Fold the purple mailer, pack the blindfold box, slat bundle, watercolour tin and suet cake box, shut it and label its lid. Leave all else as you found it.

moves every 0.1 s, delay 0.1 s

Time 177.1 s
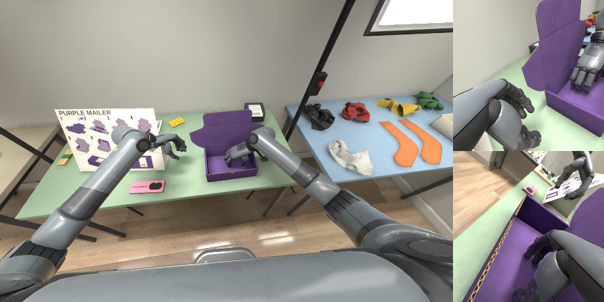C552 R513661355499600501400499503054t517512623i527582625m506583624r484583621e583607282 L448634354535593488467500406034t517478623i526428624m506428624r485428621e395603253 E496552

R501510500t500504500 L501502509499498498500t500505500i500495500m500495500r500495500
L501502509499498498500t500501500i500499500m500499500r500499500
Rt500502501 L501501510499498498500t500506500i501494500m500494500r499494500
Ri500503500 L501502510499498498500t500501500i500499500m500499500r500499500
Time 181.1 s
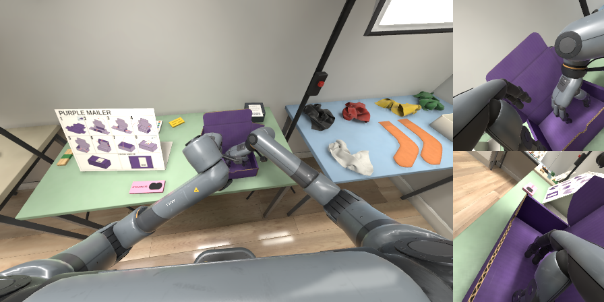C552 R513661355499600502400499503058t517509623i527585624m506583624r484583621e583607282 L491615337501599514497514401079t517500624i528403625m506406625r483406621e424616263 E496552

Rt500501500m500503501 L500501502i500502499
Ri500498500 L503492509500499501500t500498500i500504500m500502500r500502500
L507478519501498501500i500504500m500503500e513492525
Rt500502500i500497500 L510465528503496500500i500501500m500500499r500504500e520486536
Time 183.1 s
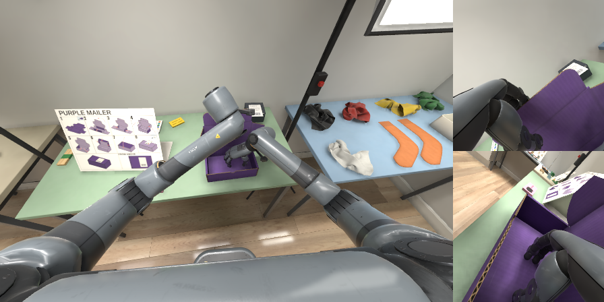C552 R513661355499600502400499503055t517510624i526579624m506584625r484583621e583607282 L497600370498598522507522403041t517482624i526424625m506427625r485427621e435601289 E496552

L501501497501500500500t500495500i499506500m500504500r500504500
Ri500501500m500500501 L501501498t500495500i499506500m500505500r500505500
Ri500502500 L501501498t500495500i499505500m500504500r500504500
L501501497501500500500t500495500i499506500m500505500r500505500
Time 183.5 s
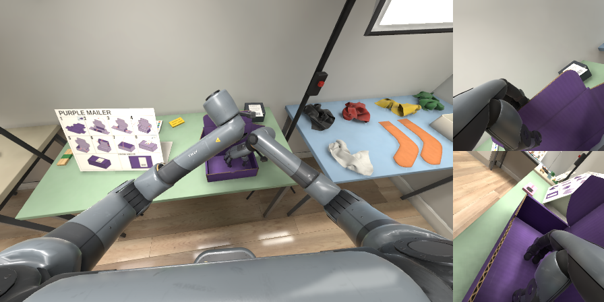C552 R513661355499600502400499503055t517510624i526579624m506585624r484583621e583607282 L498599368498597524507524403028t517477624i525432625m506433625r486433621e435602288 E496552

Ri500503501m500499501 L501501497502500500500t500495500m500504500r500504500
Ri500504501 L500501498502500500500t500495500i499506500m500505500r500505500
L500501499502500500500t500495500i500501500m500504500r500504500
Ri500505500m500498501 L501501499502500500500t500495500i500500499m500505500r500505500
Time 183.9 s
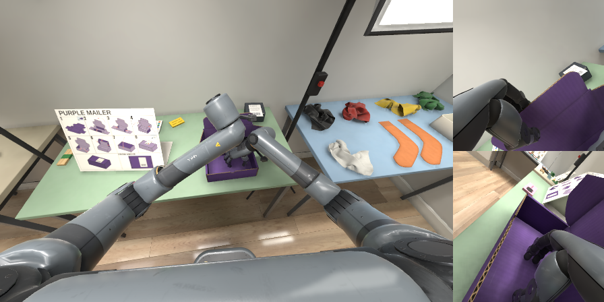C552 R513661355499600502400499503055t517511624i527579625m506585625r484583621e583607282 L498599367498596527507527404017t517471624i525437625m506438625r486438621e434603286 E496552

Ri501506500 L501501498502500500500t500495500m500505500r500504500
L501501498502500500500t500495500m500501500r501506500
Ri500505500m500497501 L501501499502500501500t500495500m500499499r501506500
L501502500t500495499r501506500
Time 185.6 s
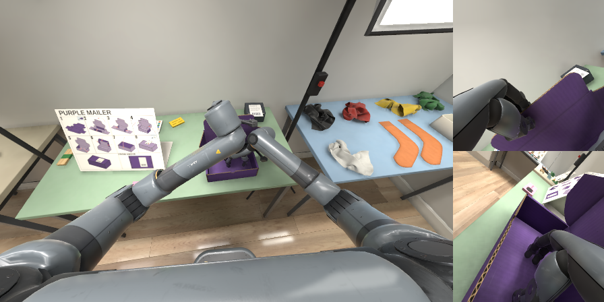C552 R513661355499600502400499503057t517510624i527585625m506583625r484583621e583607282 L498599365497595532507533406000t517455622i525441624m506442624r487443621e433604285 E496552

L501505494516500501500
Ri500495500 L501505494516500501500
Rt501506501 L501506496516500501500
L501507497516500501500
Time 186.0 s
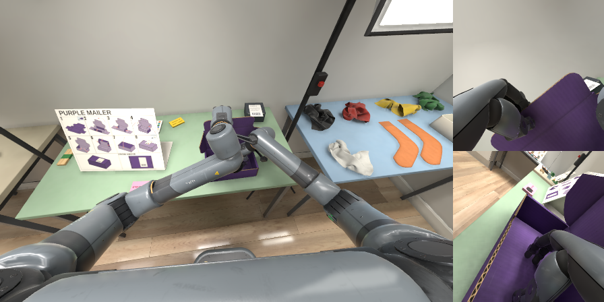C552 R513661355499600502400499503057t517510624i527584625m506583625r484583621e583607282 L498600363495582557506557418000t516454622i525441624m506442624r486442622e426607279 E496552

L501509499517500501500t506472484m500511495r501508497
Rt501506500i500496500 L501511501517500501500
L500513503516500501500e490500495
Rt501506499m500497500 L500514506516500501500e491498498
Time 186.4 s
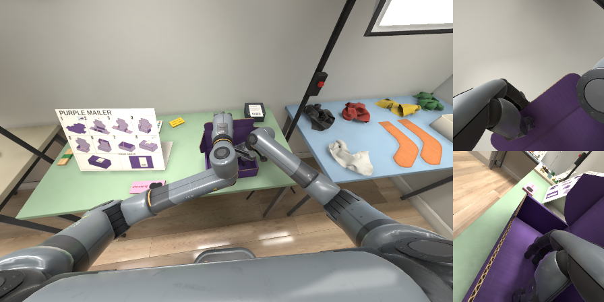C552 R513661356500600502400500503056t517511624i527583625m506583625r484583621e583607283 L499601363494565576505576436000t517454622i525440624m506441624r486442622e421608276 E496552

L499517510516500501500
L499520513515500501500
L499522515515500501500
R503512500 L498523516514500501500t505474486i498519492m500513494r501509496
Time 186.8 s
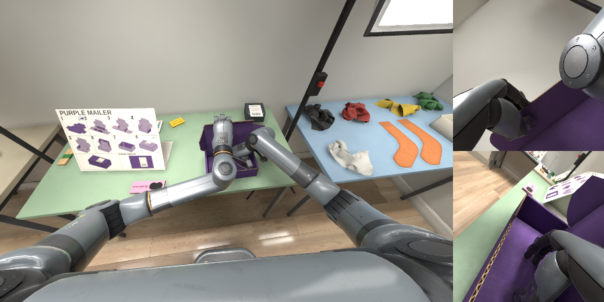C552 R513661356499600502400499503054t517512624i527583625m506582625r484583621e583607283 L498604366493546588503589454000t517453621i525440624m506441625r486441622e420608277 E496552

Rt501504500 L498522517513501501500
L498520517513501500500
L498519517512500500500
L498517516511500500500t506472484i499516492m500511494r501507497
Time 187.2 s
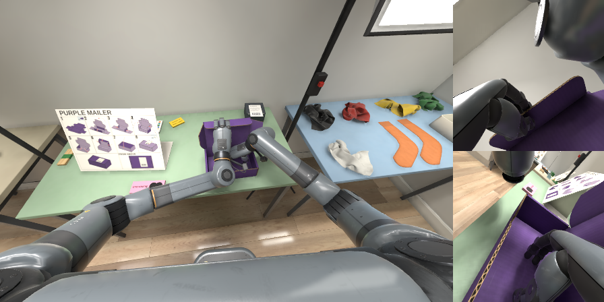C552 R513661356499600502400499503054t517512623i527583625m506582624r484583621e583607283 L498610371493525596501597475000t516455622i525441624m506442624r486442621e422606279 E496552

Rt501503500m500499501 L499512512506500500500
hold
R503512499 L500505504499500499500
hold
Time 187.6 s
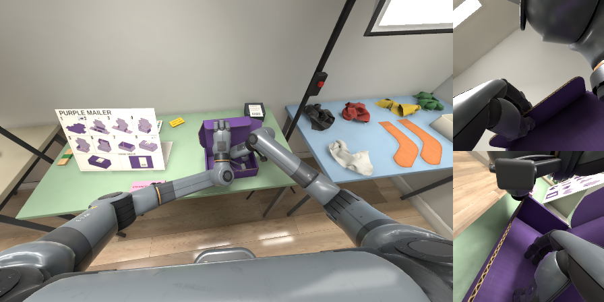C552 R513661356499600502400499503054t517511623i527583625m506582625r484583621e583607282 L497612374492516598500599483000t516455622i525441623m506442624r486442621e425606281 E496552

Rt501503500
L500503503498500499500t505478489i499512495m500509496r500505498
Rm500500501 L500499499492500499500t502492497i500504499m500503499r500502499
Rt501502500m500501500 L501494494486499498500t500501500i500499500m500499500r500499500
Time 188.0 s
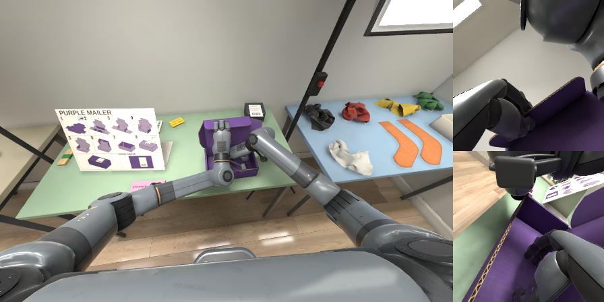C552 R512661356499600502400499503054t517511623i527582625m506582625r484583621e583607282 L497612373493520598501598480000t516455622i525441623m506441624r486442621e424606280 E496552

L502491492483499498500t500501500i500499500m500499500r500499500
L501491493483500498500t500499500i500501500e491502493
Ri500497500 L501493496485500499500t500500499i500500499
L501496500488500499500t500502500i500498500m500498500r500498500
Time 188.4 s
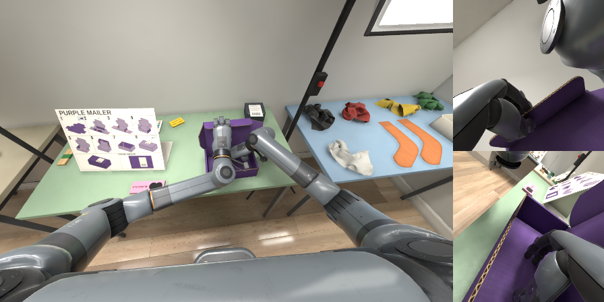C552 R513661356499600501400499503054t517511623i527583625m506582624r484583621e583607282 L498608369493543590503590458001t516457623i525439624m506439624r486441621e420607277 E496552

Rm500501501 L500497501490500499500t500513500i501492500m500493500r499494500
L500497500490500499500i501493501m500495500r500496500
Rm500502501 L500494498491499499500t500514501i501490501m500492501r499493500
Rt500501501 L501491495491499499500t500507501i500495501m500497501r500497500
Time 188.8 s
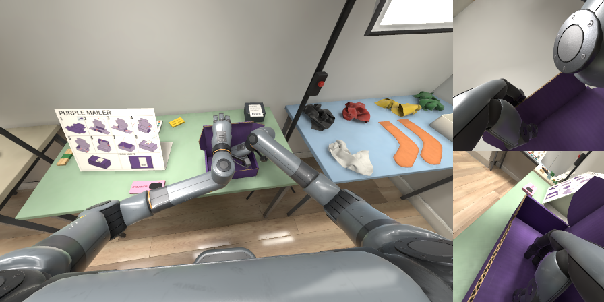C552 R513661355499600501400499503054t517511623i527583625m506582624r484583621e583607282 L498607368494554584504584446018t516467623i525432624m506434624r486436621e420608276 E496552

L500486491490500499500t500507501i501494501m500495501r499494500
L500483488489500500500t500505500i500497500
L499483485487499500500t500506500i500496500m500496500r499494500
Rm500503501 L498485482484499499500t500504500i500499500m500499500r500497500e505502501
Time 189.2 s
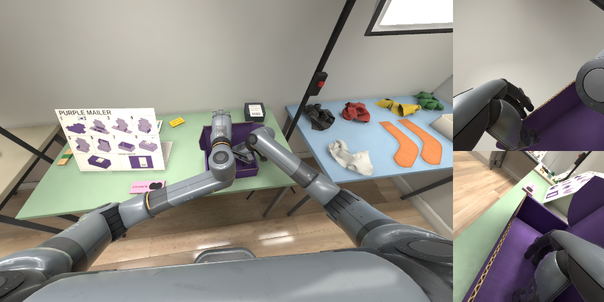C552 R513661355500600501400500503054t517511624i527582625m506582624r484583621e583607282 L498600361494568573505573432033t516476623i526425625m506428625r485429621e422609274 E496552

R503511499t501500500i500498500 L496490479479501499500t501505500i500498500m500497499r500496500e506502501
L493496477473502499500e509503500
L491502475469503499500t500504500m500496500r500496500e513504500
Rt500499500m500504501 L490506475469503499500t500503500e515504501
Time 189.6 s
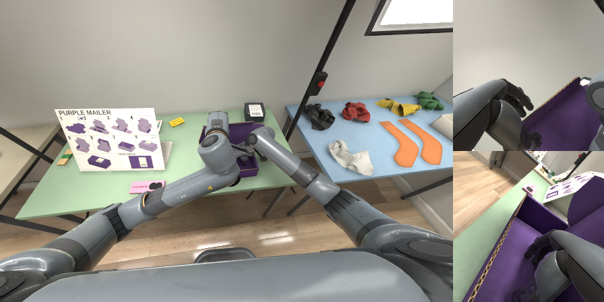C552 R513661355500600501400500503054t517512624i527583625m506582625r484583621e583607282 L495598351497588548504548412039t517481623i526424625m506426624r485426621e424610274 E496552

L491507477472502499500t500504500i500498500m500497500r500497500e515504501
L493506482477502500500
L497504491486501500500i500499500
L499502498m500499500
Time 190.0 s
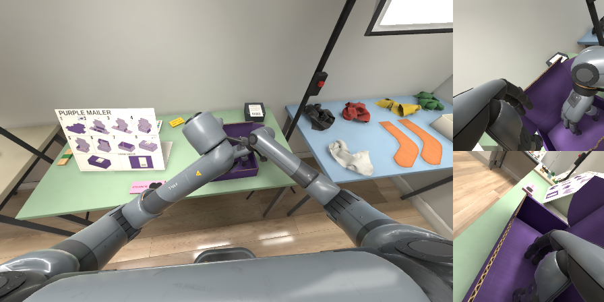C552 R513661355500600502400500503054t517511624i527583625m506582624r484583621e583607282 L492601339500599511500511401046t517485623i526422625m506423624r485422621e430612274 E496552

Rt500498500
Rm500505501
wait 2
R504495499 L503518502497500500500t500502500i500498500m500498500r500497500
R504477498 L505534501495500500500t500503500i500497500m500497500
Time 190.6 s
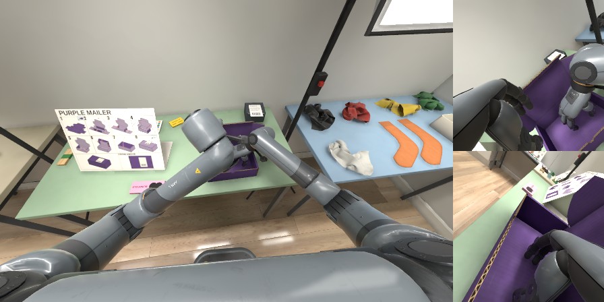C552 R513661355500600501400500503055t517511624i527582625m506583625r484583621e584607282 L492601339500599510501510401046t517485623i526422625m506422624r485422621e430613274 E496552

R501458499i500501501m500501500 L506541500494500500500t500504500i500496500m500496500r500496500
R502451497500501500500t500501500i500502500m500497499 L505540498495500500500t500502500i500498500
R510460498498504500500 L504534499496500500500t500504500i500496500m500496500r500496500
R521473500496507501500 L503528501t500502500i500498500m500498500r500498500
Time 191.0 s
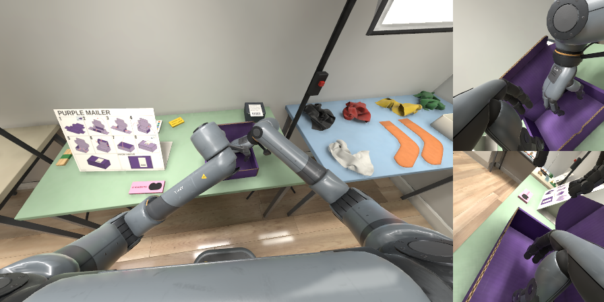C552 R514646354500600501400500504058t517510624i527582625m506586625r484583621e587604282 L494617338500600502501502400053t517488623i527419625m506418624r484418621e430615268 E496552

R537485502494512502500 L503523503499500500500t500506500i501494500m500495500r500495500
R549492502493516502500m500499500 L503520504t500502500i500498500m500498500r500498500
R555495502492518502500 L503518503t500506500i501494500m500494500r499494500e496500497
R555495504492519502500 L502518503t500502500i500499500m500498500r500498500
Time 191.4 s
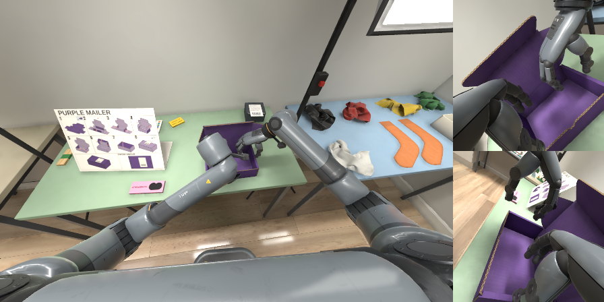C552 R531638354497600492403499524056t517511624i527583625m506584625r484583621e598601275 L495628340499600500501500400062t517492623i527414625m506414624r484414621e429616265 E496552

R548496509491520503500 L500518504t500506500i501494500m500494500r499494500
R538497514491523505500 L500519504t500502500i500498500m500498500r500498500
R531499520491526506500 L500524503t500507500i501494500m500494500r499494500
R526500524491528507500 L500529503t500502500i500498500m500498500r500498500
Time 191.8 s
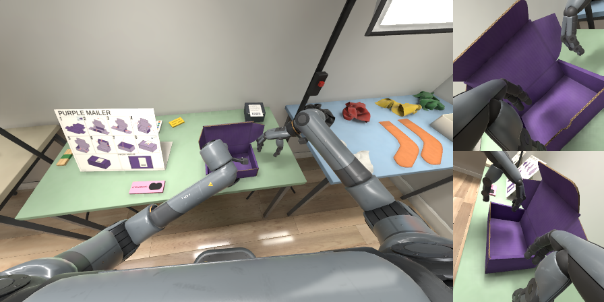C552 R550636358486597482416498554056t517511624i527583625m506583625r484583621e602600271 L496637341499600500501500400071t517497623i528409625m506409624r483409621e428617263 E496552

R522500523492526506500 L500532502t500507500i501494500m500493500r499493500
R518500519493522505500 L500533502t500502500i500498500m500498500r500498500
R511500511496513503500 L500532502t500506500i501494500m500493500r499494500
L500531501500501499500t500502500i500498500m500498500r500498500
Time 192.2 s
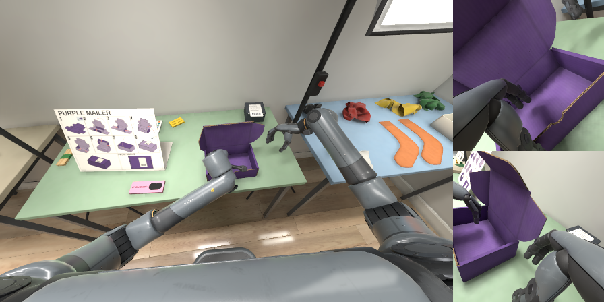C552 R558636366471593478438500579056t517511624i527583625m506583625r484583621e601600271 L496649342499600500501500400082t516503624i528404625m506404624r483404621e428618261 E496552

L499526500t500506499i501494500m500494500r499494500e497501497
L499519501i500497500m500496500e497500499
L499510501i500497500
Lt501502500
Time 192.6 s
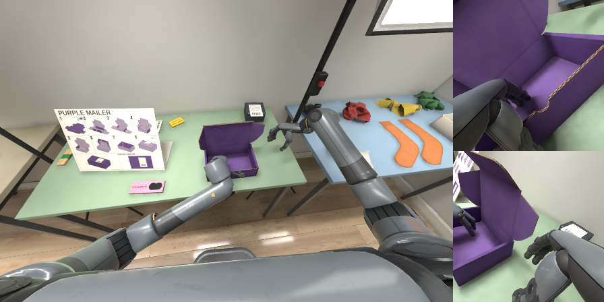C552 R559636367470593478441500581056t517511624i527583625m506583625r484583621e601600271 L496660343500600500500500400094t516508623i529398625m506398625r482398621e427618259 E496552

R500500500 Lr500499500
L500500500
hold
hold
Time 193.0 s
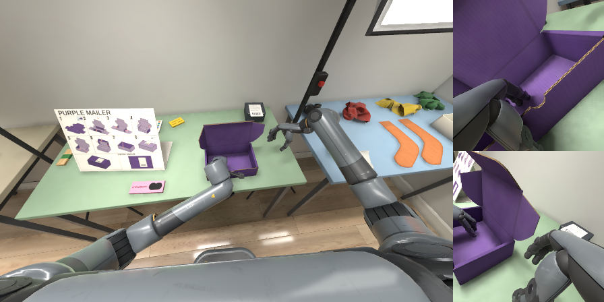C552 R559636367470593478441500581056t517511624i527583625m506583625r484583621e601600271 L496661343500600500500500400096t517510623i529398625m506397624r482397621e427618259 E496552

R500499499 L500499499
hold
L500500499
hold
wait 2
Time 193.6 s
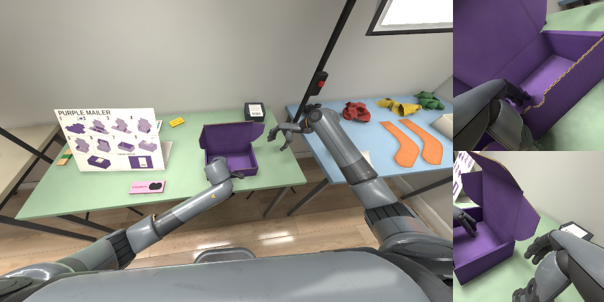C552 R559636367470593478441500581056t517511624i527583625m506583625r484583621e601600271 L496660343500600500500500400096t517510623i529398625m506397624r482397621e427619259 E496552

L500502500
L500505500
L500508500
R500500500 L500509499
L500510499m500499501
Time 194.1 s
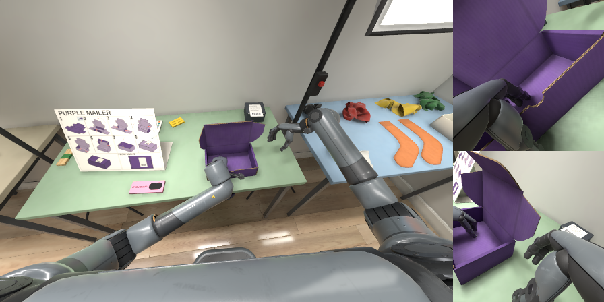C552 R559635367470593478441500581056t517511624i527583625m506583625r484583621e601600272 L496661343500600502500502400096t517510623i529398625m506398624r482397621e427619259 E496552

Lm500499501
L500510500
Lm500498502
Lt500499500
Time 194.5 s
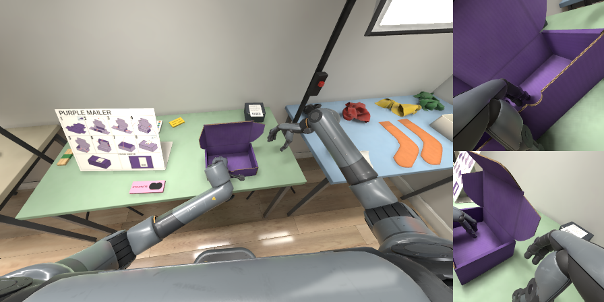C552 R559635367470593479441500581056t517511624i527583625m506583625r484583621e601600272 L496662344500600503501503400096t517510623i529398625m506398623r482397621e427619259 E496552

hold
Lm500497502
R499501507499502501500t500497500i500503500m500503500r500503500
R496501518498505503500 L500511499m500496501
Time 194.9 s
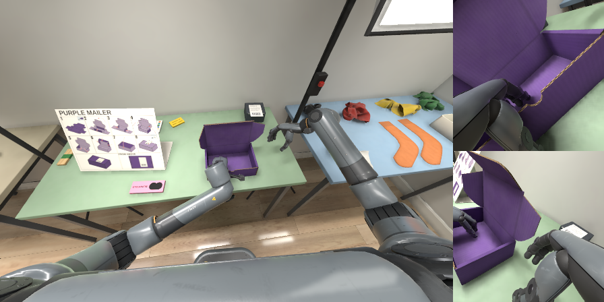C552 R559635367470593478441500581056t517511624i527583625m506583625r484583621e601600272 L496661344500600504501504400094t517509623i529398625m506399625r482397621e427619259 E496552

R492502525497507505500t500495500i500505500m500505500r500505500 L500512499
R491503527497507505500 Lm500496501
R488503522497506504500t500496500i500504500m500503500r500504500
R482503514498504503500i500502500m500502500 Lm500496501
